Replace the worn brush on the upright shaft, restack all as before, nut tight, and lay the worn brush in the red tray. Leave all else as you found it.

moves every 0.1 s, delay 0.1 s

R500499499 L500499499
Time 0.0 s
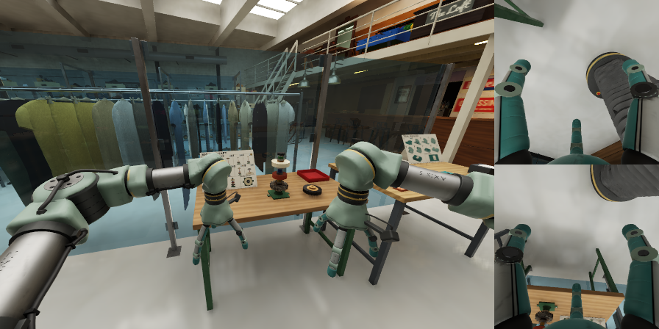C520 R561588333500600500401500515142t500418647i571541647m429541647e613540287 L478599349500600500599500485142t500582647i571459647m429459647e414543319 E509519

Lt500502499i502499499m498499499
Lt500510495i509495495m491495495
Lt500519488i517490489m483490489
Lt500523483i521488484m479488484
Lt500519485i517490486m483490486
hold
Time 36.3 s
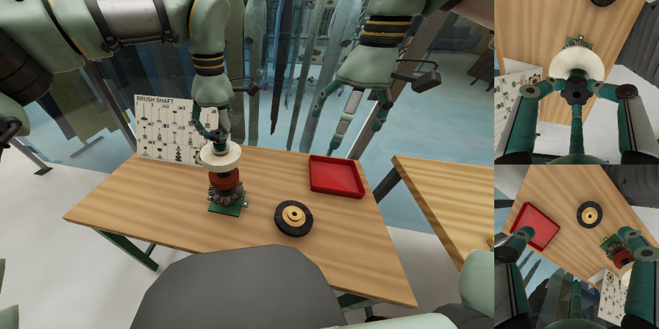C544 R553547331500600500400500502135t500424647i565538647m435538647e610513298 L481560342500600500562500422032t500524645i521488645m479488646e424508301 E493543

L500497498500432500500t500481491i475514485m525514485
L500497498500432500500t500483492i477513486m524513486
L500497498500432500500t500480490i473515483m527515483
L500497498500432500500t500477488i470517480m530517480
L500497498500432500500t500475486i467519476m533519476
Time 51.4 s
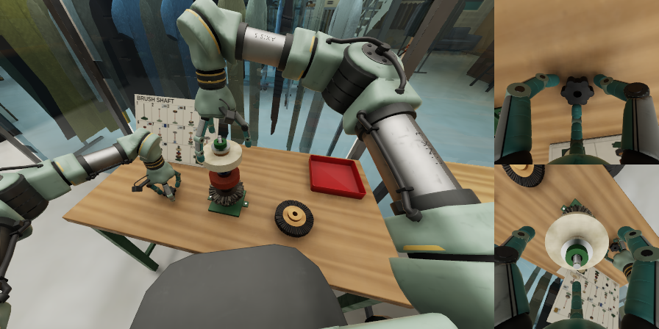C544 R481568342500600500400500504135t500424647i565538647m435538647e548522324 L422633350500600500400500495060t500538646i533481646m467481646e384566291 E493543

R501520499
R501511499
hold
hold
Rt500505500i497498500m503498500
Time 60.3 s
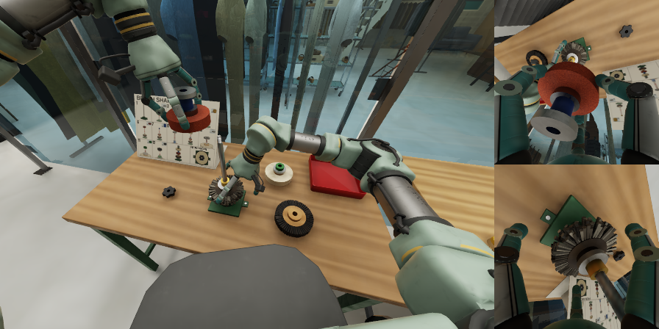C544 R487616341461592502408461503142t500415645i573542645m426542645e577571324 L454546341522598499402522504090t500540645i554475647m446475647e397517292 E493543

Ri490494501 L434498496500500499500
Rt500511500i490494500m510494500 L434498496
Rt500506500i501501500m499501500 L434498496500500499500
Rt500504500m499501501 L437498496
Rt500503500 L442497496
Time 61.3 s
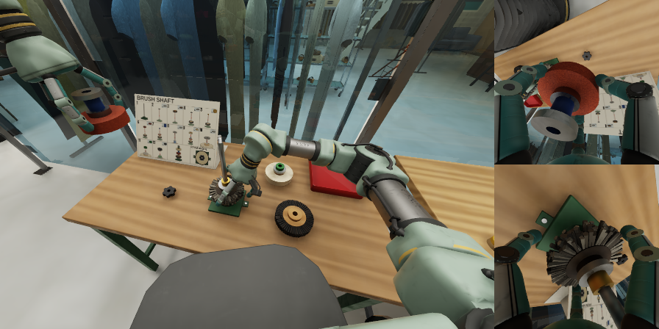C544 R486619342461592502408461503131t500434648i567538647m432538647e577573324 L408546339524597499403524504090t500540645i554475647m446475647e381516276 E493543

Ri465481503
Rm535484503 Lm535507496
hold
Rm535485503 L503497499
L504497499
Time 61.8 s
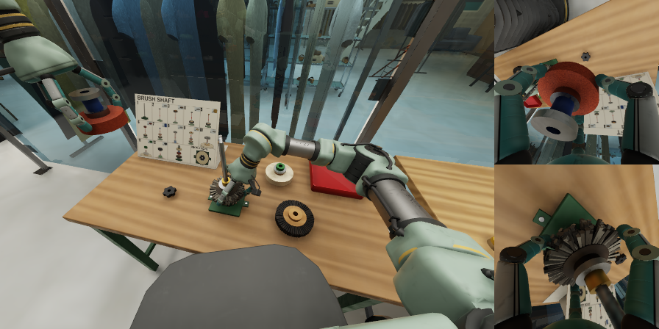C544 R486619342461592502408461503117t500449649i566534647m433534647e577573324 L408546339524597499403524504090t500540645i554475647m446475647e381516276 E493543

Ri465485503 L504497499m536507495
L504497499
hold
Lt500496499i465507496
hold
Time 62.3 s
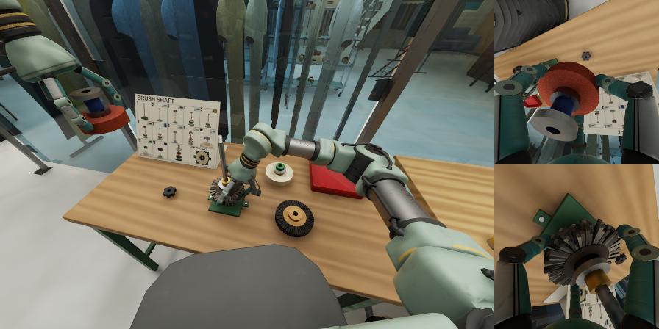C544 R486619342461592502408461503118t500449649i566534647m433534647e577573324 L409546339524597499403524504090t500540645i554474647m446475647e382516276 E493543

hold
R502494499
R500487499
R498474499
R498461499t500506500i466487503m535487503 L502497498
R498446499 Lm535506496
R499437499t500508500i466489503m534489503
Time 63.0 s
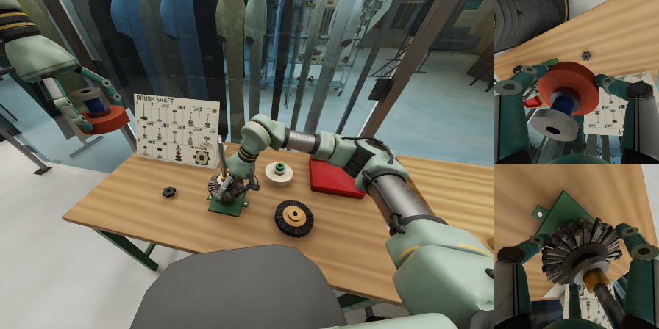C544 R485609342461592501408461504118t500446649i566532648m433531648e575566326 L408546339524597499403524504090t500540645i554474647m446475647e381516276 E493543

R500431499
R501433499 Lt500497500m536506496
R501444499500500497500
R500457499500500493500 Li465506496
R499469499500500490500
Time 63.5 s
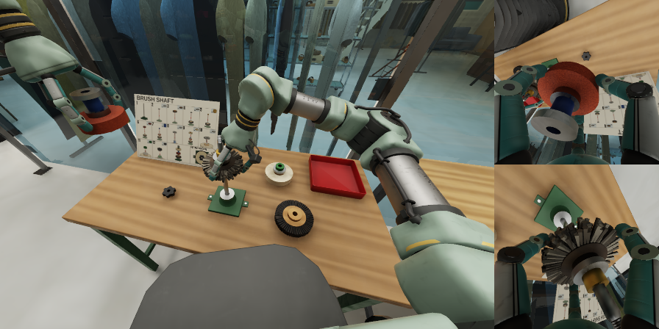C544 R484585342463593502407463504118t500446649i566531648m433531648e573552327 L408546339524597499403524504090t500540646i554475647m446475647e381516276 E493543

R499474499500500489500t500509500
R499475499500500489500i467491503m533490503
R499474499500500488500t500512500m532491503
R499473498500500488500i467491503
R499471499500500490500t500514499
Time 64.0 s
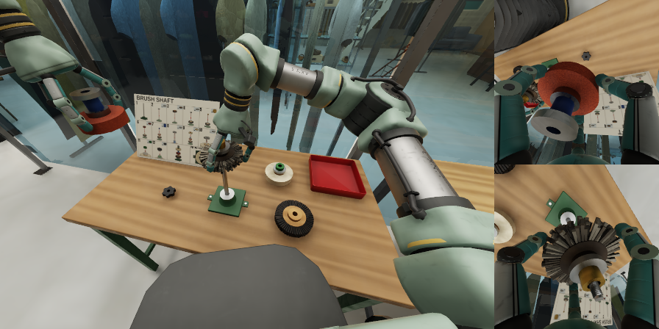C544 R484574342480598500402480504120t500442649i566531648m434531648e563534327 L408546339524597499403524504090t500540646i554474647m446475647e381516276 E493543

R499465499
R500460499500500500500i468491503m532490503
R500451499
R502447499i468490503 Lm536505495
R507449500
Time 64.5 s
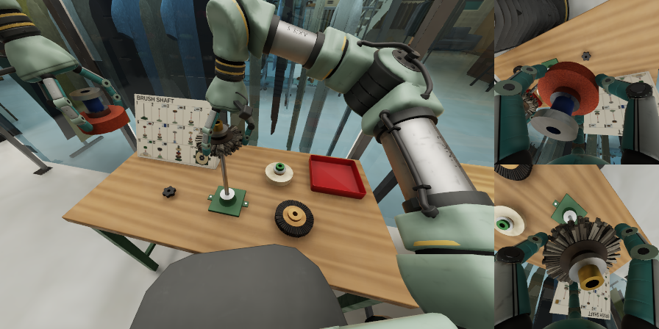C544 R484560342483599500402483504119t500443649i566531648m434531648e559524324 L408546339524597499403524504090t500540646i554474647m446475647e381516276 E493543

R515457502t500512500m531489503
R531475506i468489503 Lt500498499
R547492511 Li465505496
R560505515i469488503
R566509516m531488503 Lt500498500m536505496
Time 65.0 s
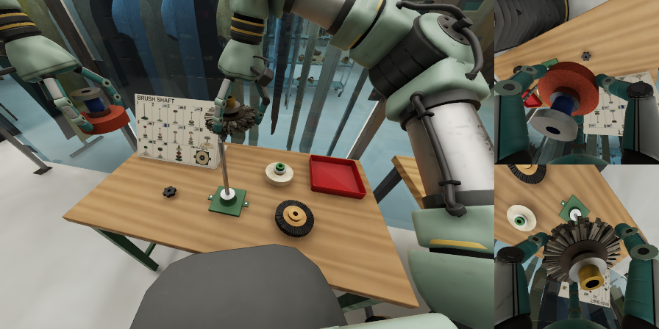C544 R495547345483599501402483504119t500443649i566531648m434531648e565514320 L409546339524597499403524504090t500540645i554474647m446475647e381516276 E493543

R567510516
R566510515
R566510515
R566509515
R566510515
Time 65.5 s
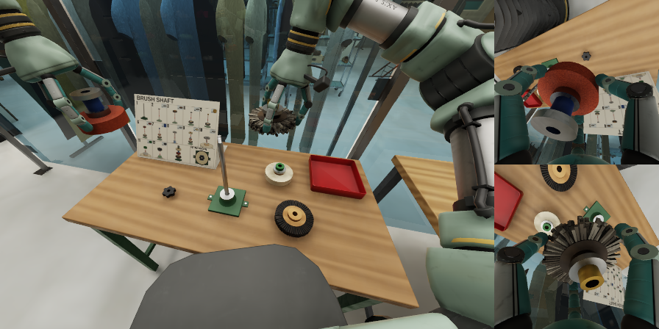C544 R526553353482598500402482504119t500443649i566531648m434531648e590519314 L408546339524597499403524504090t500540646i554474647m446475647e381516276 E493543

R566511516500501500500
R565514516500503500500i469488503 Li464505496
R565517515501505500500m530487503
R562522514501507500500i470487503
R560526514501510500500
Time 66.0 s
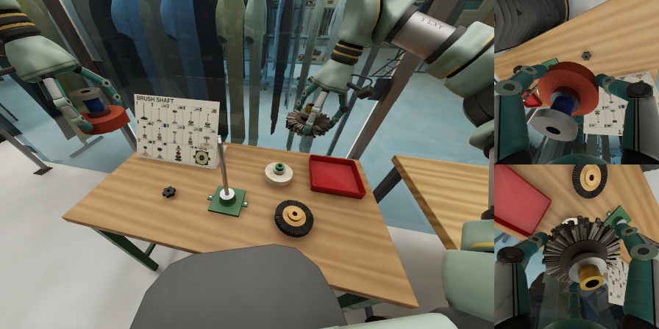C544 R551559360482598501402482507119t500443649i566531648m433530648e603523308 L408546339524597499403524504090t500540646i554474647m446475647e381516276 E493543

R557532513500514500500
R553537512500517500500
R547542510500520500500
R540543509501521500500 Lt500499500
R533543507501523500500
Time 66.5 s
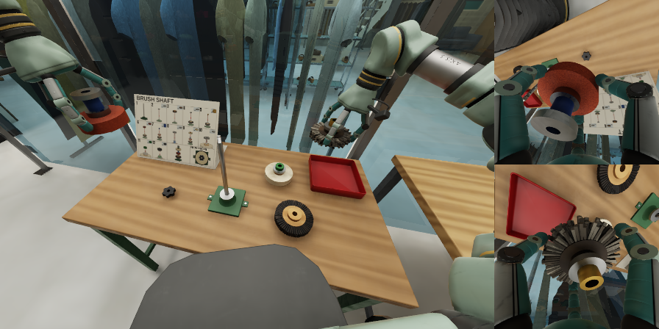C544 R574575366483598505406482530119t500443649i566530648m433530648e615533302 L408546339524597499403524504090t500540646i554474647m446475647e381516276 E493543

R527543505501523500500
R524543504501523501500 Li464504496
R523542504501523501500m530487503
R523542504501523501500i471487503
R522542504500522500500
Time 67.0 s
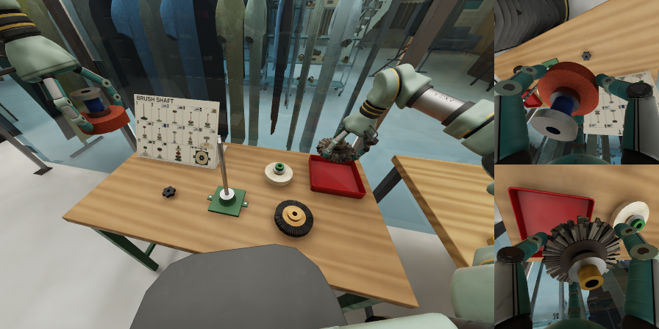C544 R587597369485598512424481562119t500443649i566530648m433530648e623547297 L408546339524597499403524504090t500540646i554474647m446475647e381516276 E493543

R522541504501522500500
R520538504501521500500m529487503 Lm536504496
R517530503501517501500t500514499
R512521502501512501500i471487502 L500498498
R507510500
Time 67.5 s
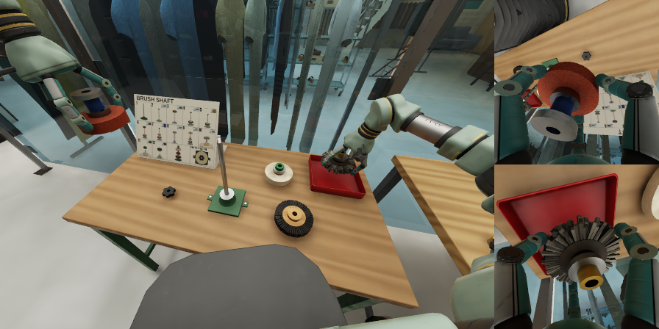C544 R595613372489598516444480581119t500443649i566530648m433530648e625555295 L408546339524597499403524504090t500540646i554474647m446475647e380516276 E493543

R503503499500503500500
Lm537504495
hold
R499497499501500500500
Ri472486503m529487503
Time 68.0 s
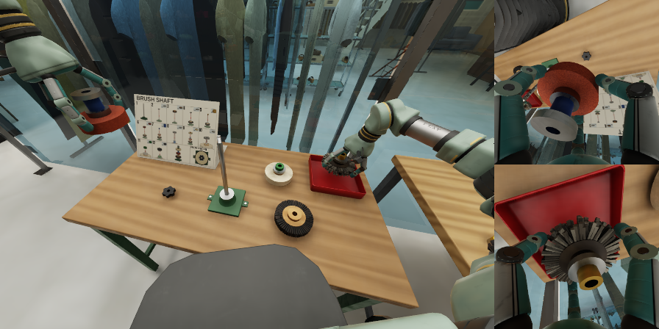C544 R596615372489598516447480582119t500442649i566530648m433529648e625556295 L408546339524597499403524504090t500540646i554474647m446474647e380516276 E493543

hold
R499499498
R499506498
R499515499
R499524499
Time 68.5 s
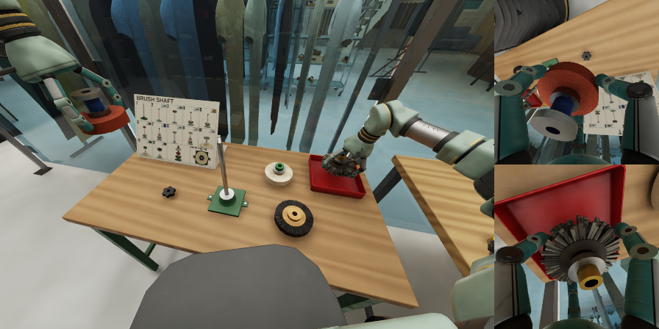C544 R596616372489598517447480582119t500442649i566529648m433529648e625556294 L408546339524597499403524504090t500540646i554474647m446474647e381516276 E493543

R499529499500500500500
R499526498
R500520499t500511500i479490503m521490503
R500510499500500500500t500504500i493497502m507496502 Lt501500500
Rt500499500i501500500m499500500
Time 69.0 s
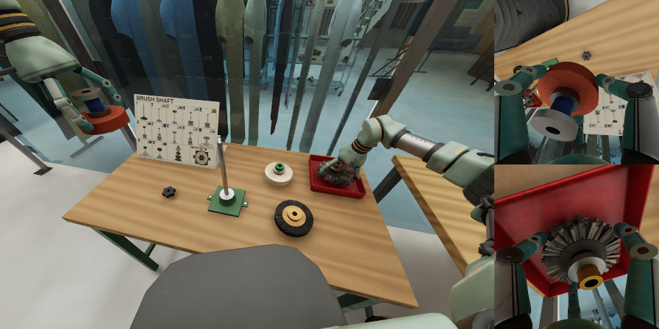C544 R595627372489598517447480582120t500442649i566529648m433529648e624562295 L408546339523597499403524504090t500540646i554474647m446474647e380516276 E493543

Rt500498500i502501500m498501500
Rt500497500i503502500m498502500 Lm537504495
Rt500496500i503502500m497502500
Rt500487500i505508498m494509497
Rt500486500i502508499m497509498
Rt500485498i499507499m500507499
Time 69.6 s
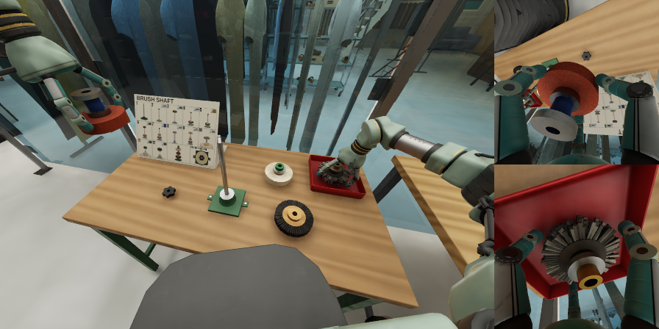C544 R596628372489598516447480582141t500428649i572536647m427537646e624562295 L408546340524597499403524504090t500541646i554474647m446474647e381516276 E493543

Rm503503501
Rt500495498m503501501
Ri500501500
Ri500501500
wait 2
Rm500501500
Rt500504500i496498500m503499500 Lm537503495
R500490499t500512500i490494500m510495500
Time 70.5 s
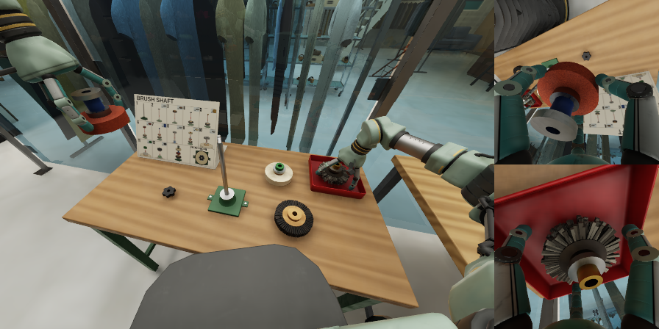C544 R596628372489598516447480582142t500420647i569540647m430540647e624562295 L408546340524597499403524504091t500541646i554474647m446474647e381516276 E493543

R499482499499500500500i490494500
R498481501498500498500t500509499i491495499m509495499 Lt500492498i468513496m531513496
R497486502495500497500t500506500i504503500m495503500
R497493503494500495500t500505500i506504500m493504500 Lm532513496
R496495504493500495500t500505500 Lm532511496
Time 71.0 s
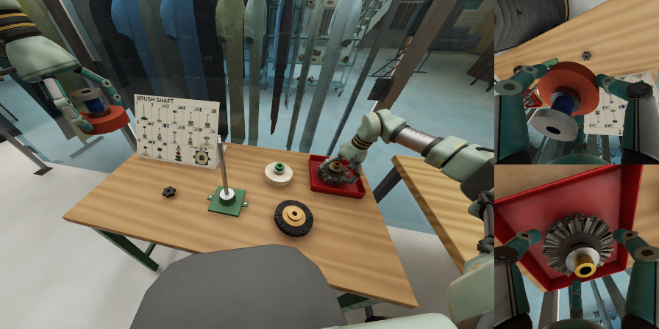C544 R595623373491599513446484583124t500434647i562536647m437536647e623560297 L408546340524597499403524504090t500540646i554475647m446476647e381516276 E493543

R496497504493500495500t500506500 Lm533510496
R496496504493500495500t500507500 Li468510496
R497497503493500495500t500506500m499500500 Lm533509496
R497497503494500496500t500503500
hold
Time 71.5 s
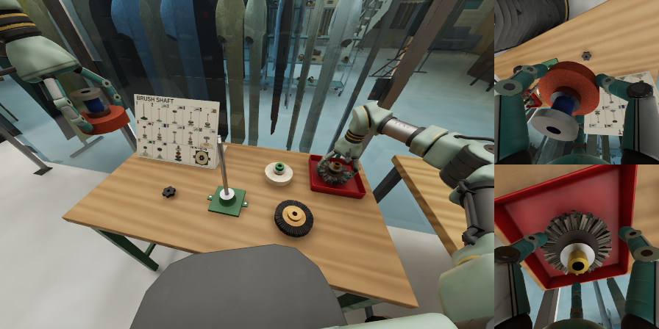C544 R594622374499600502446498584125t500443647i566538647m432539647e615557306 L408546339524597499403524504089t500540646i554476647m446476647e381516276 E493543

Li468510497
hold
Rt500498500
Rt500495500i492495502m508496502
R500498499t500492500i497498500m502499500 Li468509497m533508496
Rt500502500i491495500m509495500
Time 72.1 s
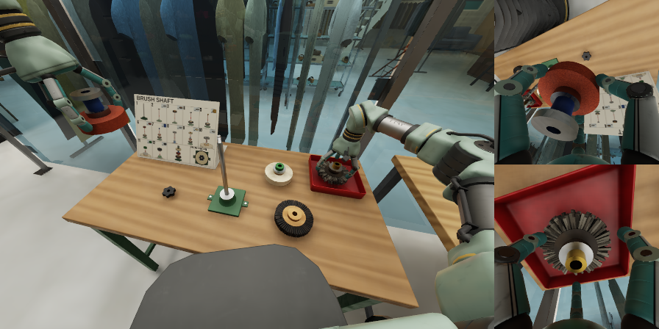C544 R594622375500600500446500584122t500440647i562536648m435537648e614557307 L408546339524597499403524504090t500540646i554476647m446476647e381516276 E493543

Ri493496499m507496499
Ri492495499m508496499 Li467509497
Ri491495499m508495499
R501498498t500502500i490494500m509495500
Rt500503500i489494500m510494500 Lt500493499
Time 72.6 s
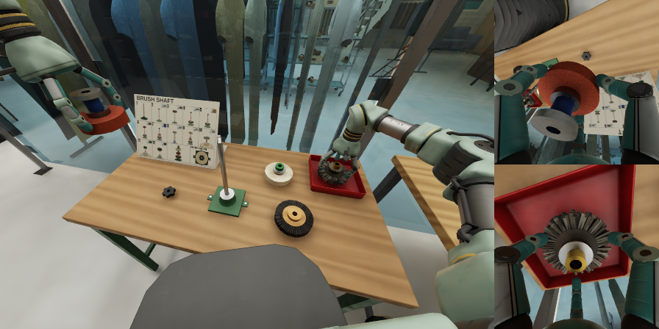C544 R594622375500600500446500584100t500444647i549528646m448530647e614557307 L408546339524597499403524504090t500540646i554475647m446476647e381516276 E493543

Rt500505500i489494500m510494500 Lm534508496
Rt500506500i490494500m510494500
Rt500506500i490494500m510494500 Li467508496
Rt500506500i490494500m510494500
Rt500510500i490494500m511494500
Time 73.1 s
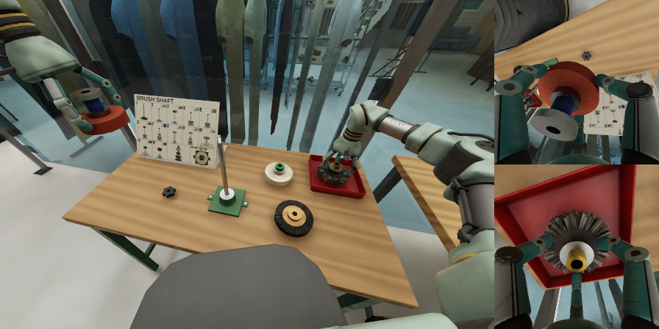C544 R594622375500600500446500584072t500452647i534520647m462522647e614556306 L408546339524597499403524504090t500540646i554475647m447475647e381516276 E493543

Rt500512500i490494500m511494500
Rt500512500i496497500m510494500 Lm534508496
Rt500512500i496498500m505497500
Rt500506500i500501500m501500500 Li466508497
Rt500502499i497499499m504498499
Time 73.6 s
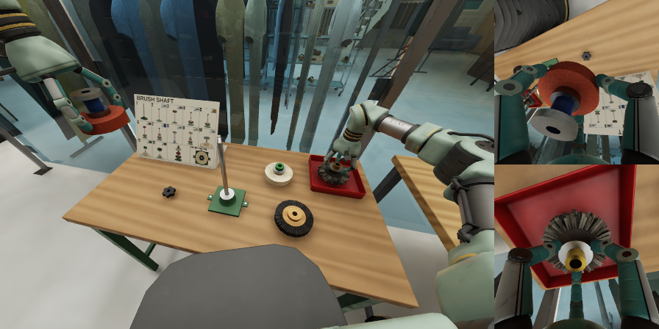C544 R594622375500600500446500584049t500467647i527516647m472516647e614556306 L408546339524597499403524504090t500540646i554475647m447475647e381516276 E493543

Rt500509496i486492494m515491494
Rt500517493i476486488m525485488 Li466508496
Rt500522492i471483485m529484485
R500496499t500521492i472484486 Lt500494499
R500487499
R498476497500499500500 Li465508496
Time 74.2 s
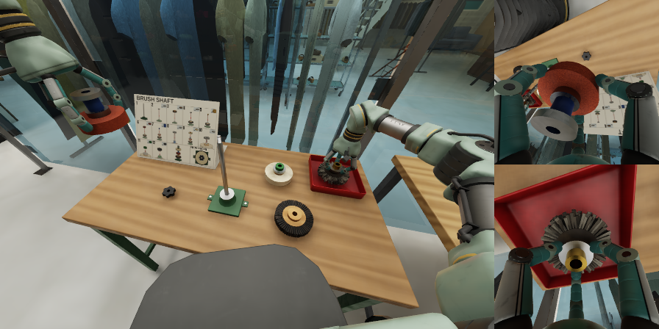C544 R594621375500600500446500584045t500468646i526515646m474514646e614556306 L408546339524597499403524504090t500540646i554475647m447475647e381516276 E493543

R492469491500497500500m527486486
R484469483500493500500
R471478471500487500500 Lm535508496
R460489460500482500500e510491490
R453497453499478500500e509496491
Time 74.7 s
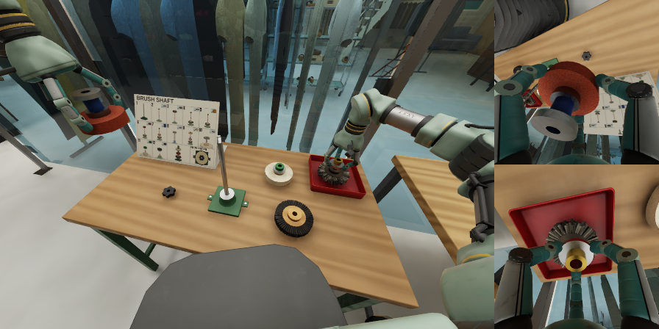C544 R588611368500600500437500578045t500468646i526515646m474514646e616551304 L408546339524597499403524504090t500540646i554475647m447475647e381516276 E493543

R451500451500477500500
R451500450500477500500m528487486
R450501450500477500500
R451501450499477500500
R450501450499477500500 Lt500495499
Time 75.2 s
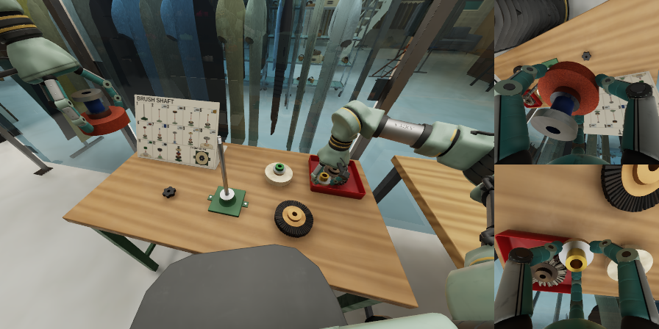C544 R565612346501600501413500550045t500468646i526514646m475515646e620551301 L408546340524597499403524504090t500540646i554475647m447475647e380516276 E493543

R450500450499477501500
R451501451499478501500
R454503454499479501500
R460508459499481500500e475504521 Li464508496m535507496
R472514471500487500500
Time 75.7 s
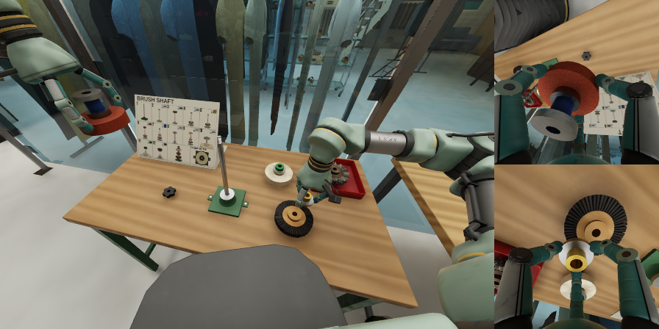C544 R546614327500600500402500522045t500468646i527514646m475515646e614552306 L408546340524597499403524504090t500540646i554475647m447475647e381516276 E493543

R484518483500492500500
R494513493
hold
hold
Li464507496
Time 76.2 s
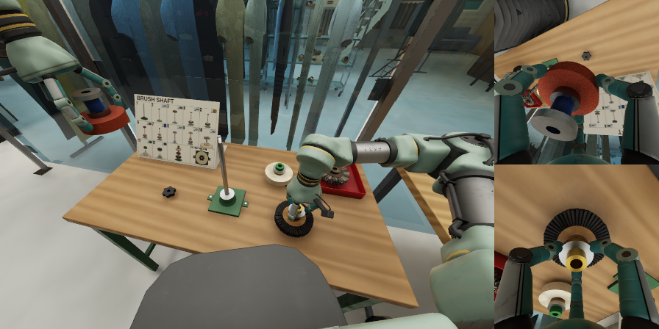C544 R540619321500600500401500512045t500468646i527514646m475515646e609555310 L408546340524597499403524504090t500540646i554475647m447475647e381516276 E493543

Lm536507495
hold
Li465507496m535506496
R501499499
R501499500
Lt500496499
Ri471485485m528487486
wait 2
R500504499
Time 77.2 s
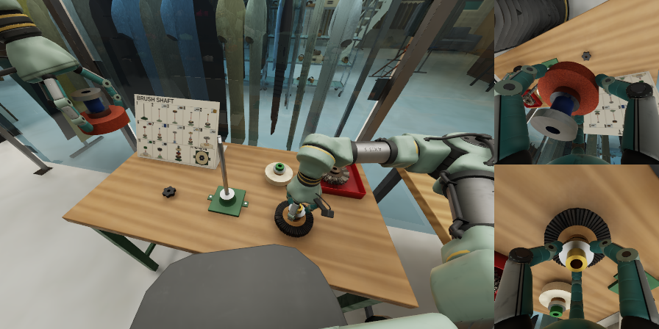C544 R540619322500600500401500512045t500468646i527515646m475515646e609555310 L408546340524597499403524504090t500540646i554475647m447475647e381516276 E493543

R500508499
R500511499
R500510499t500516495i478489491m521490491
Rt500505499i492496498m508496498
R500502499t500499500i501500500m499500500 Li464506496
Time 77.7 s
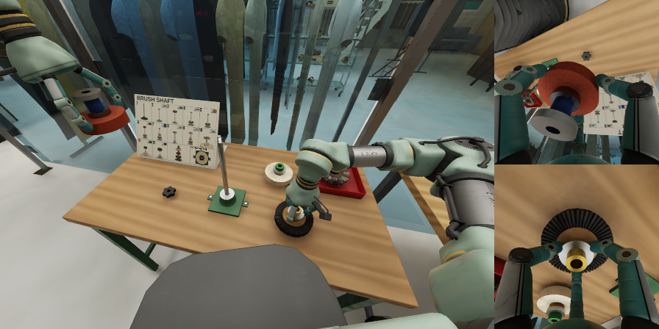C544 R540623322500600500401500512045t500468646i527515646m475515646e609557310 L408546340524597499403524504090t500540646i554475647m447475647e381516276 E493543

Rt500498500i502501500m498501500
Rt500497500i502502500m498502500 Li465506496
Rt500496500i503502500m497502500
Rt500487500i511507500m488507500
Rt500480500i517510500m481510500
Rt500475500i522513500m477513500
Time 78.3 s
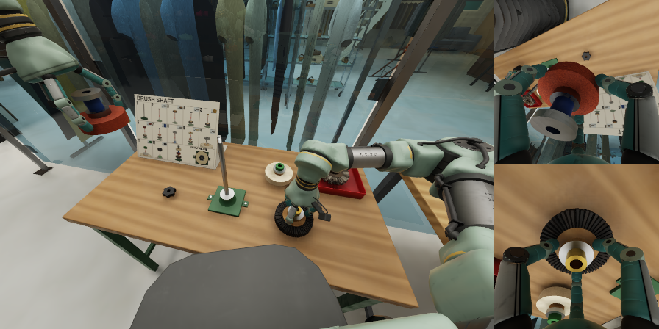C544 R540623322500600500401500512072t500454647i537521647m463521647e609558311 L408546340524597499403524504090t500540646i554475647m447475647e381516276 E493543

Rt500474500i524514500m476514500
Rt500473500i524515500m475514500 Lt500497500
Rt500476498i522513498m478513498
Rt500487498
Rt500494499i507504498 Lm535506496
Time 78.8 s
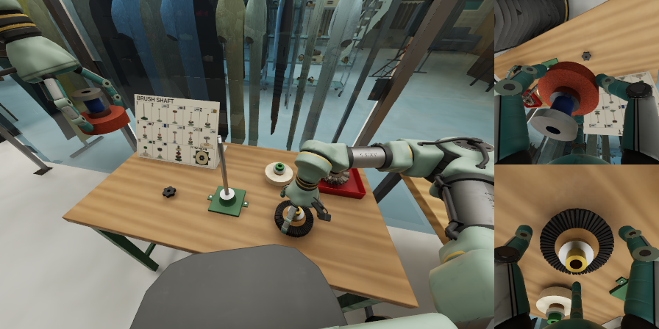C544 R540623322500600500401500512142t500417646i569540647m430540647e609558311 L408546340524597499403524504090t500540646i554475647m447475647e381516276 E493543

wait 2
Rt500501500
Lt500497499
hold
Lm535505496
R501499499
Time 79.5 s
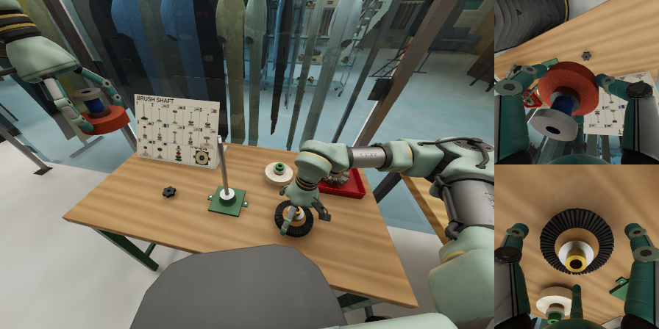C544 R540623322500600500401500512142t500416645i573542645m427542646e609558311 L408546340524597499403524504090t500540646i554475647m447475647e381516276 E493543

R503499499500499502500
R506499498500498503500
R508500498500498505500
R509500498501497505500
R509500498501497505500 Li465505496
R509500498501497505500
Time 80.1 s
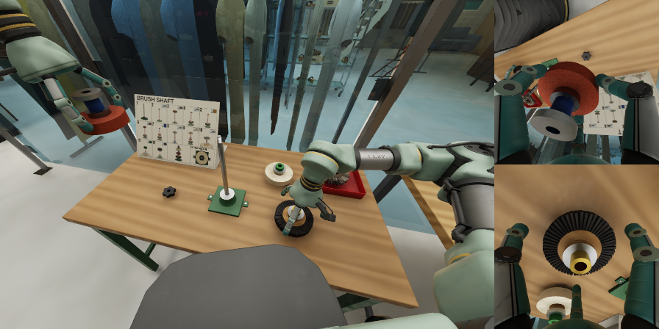C544 R542624322496600500401496510142t500416645i573542645m427542646e613559307 L408546340524597499403524504090t500540646i554475647m447475647e381516276 E493543

R508500498500497505500
R508500498500497505500
R508500499500497505500
R508500499500498504500 Lm536505496
R505499499
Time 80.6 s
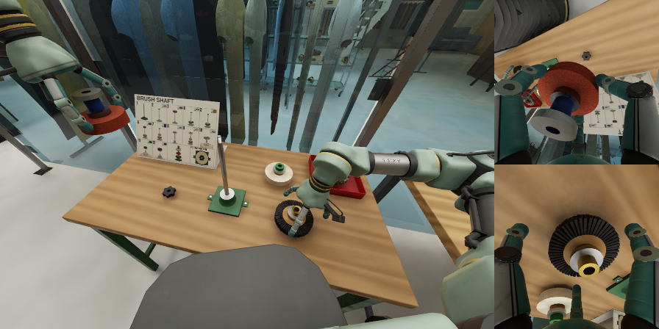C544 R546624321488599500401488505142t500416645i573542645m427542646e621560300 L408546340524597499403524504090t500540646i554474647m447475647e381516276 E493543

Lt500498500
hold
R500499499 Li464505496
hold
R500500499
R500505499
R500511499
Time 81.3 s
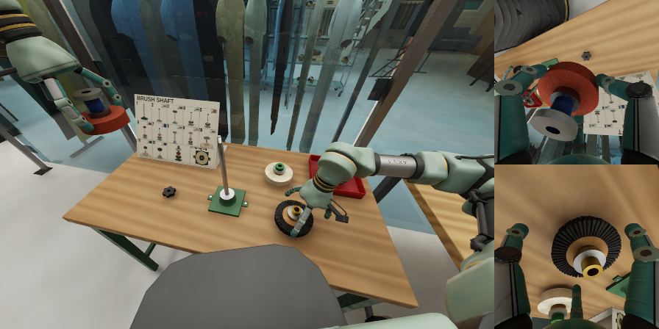C544 R547624321486599500401486504142t500416645i573542645m427542646e621560299 L408546340524597499403524504090t500540646i554474647m447474647e381516277 E493543

R500515499
R501515499
R500510498
hold
R500500499
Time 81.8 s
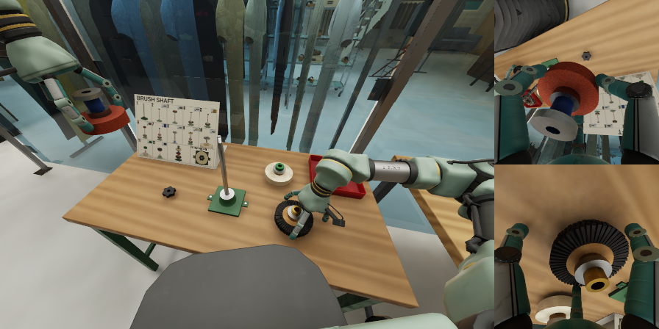C544 R546630321486599500401486504142t500416645i573542645m427542646e621563299 L408546340524597499403524504090t500540646i554474647m447474647e381516276 E493543

R500499499501499500500t500506501i496498501m504497501
Rt500514501i489494501m511493501
Rm510494501
Rt500510500i497498501m500501500
R501498499t500507500i501502501m499503501
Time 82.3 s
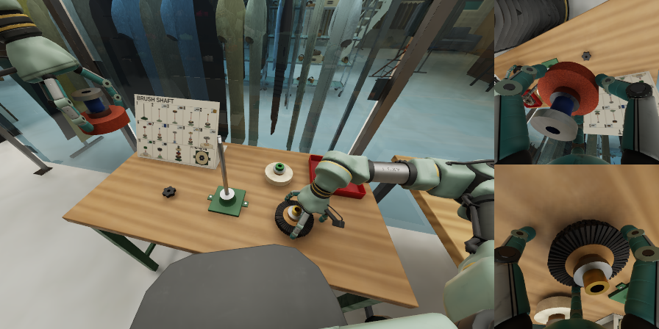C544 R546630321486599501401486503137t500427647i568538646m432537646e621563299 L408546340524597499403524504090t500540646i554474647m447474647e381516276 E493543

Rt500505500
Rt500504500
Rt500504500
Rt500495501i494497502m506497502
Rt500502502i484491505m516491505
Rt500512502i472484505m527484505
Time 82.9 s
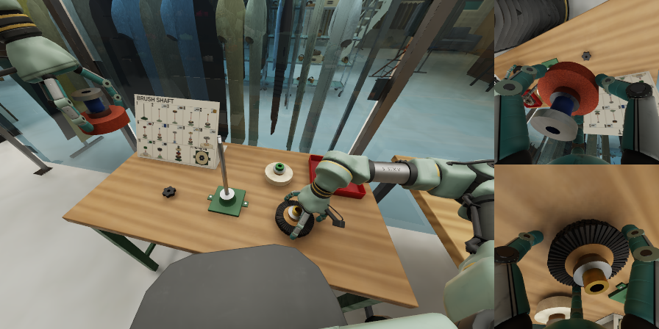C544 R547630321486599501401486503134t500433647i569539647m431540647e621563299 L408546340524597499403524504090t500540646i554474647m447474647e381516276 E493543

Rt500520501i465481504m534481504
Ri466483504m534483504
Rt500509500i466487503
Rt500508500
hold
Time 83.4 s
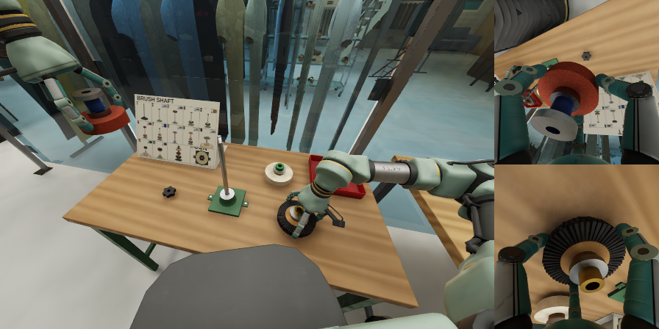C544 R547630321486599501401486503119t500446649i566532648m433532648e621563299 L408546340524597499403524504090t500540646i554474647m447474647e381516277 E493543

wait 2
R501490499m534488503 Lt500499500
R500478499
R496459501i466488503m534489503e498478505
R492445502i466489503e494471509
R486435504e489466513
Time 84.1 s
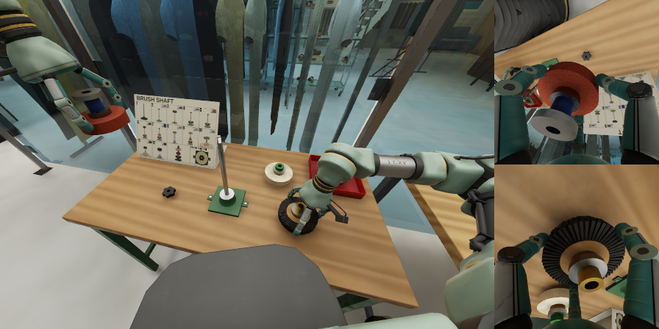C544 R546622321486599501401486504119t500445649i566531648m434531648e621560299 L408546340523597499403524504090t500541646i554474647m447475647e381516276 E493543

R482433504e485467516
R480432506e482466517
R479432506i465490503e479464517
R479433506e478462515
R479433506m534490503 Li464504496m536504496
